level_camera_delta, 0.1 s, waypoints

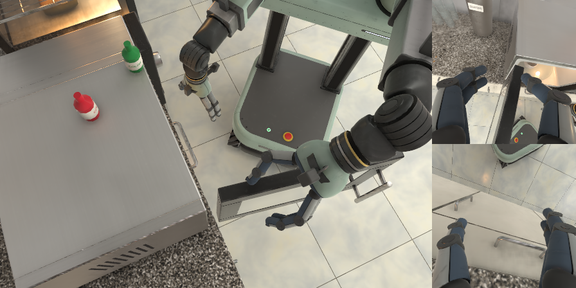R -46 996 512, 0 100 0, 73 0 -68, 126, tips 0 -75 146, 12 74 147, -12 74 147. L 90 597 122, -68 68 -28, -47 -11 88, 59, tips 0 39 145, 12 -37 146, -12 -37 146. Camera 1845, 1 94 35, 100 -1 0

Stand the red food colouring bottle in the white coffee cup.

R481546542500502500500 L454491529486514512501t500501500i500499500m500499500
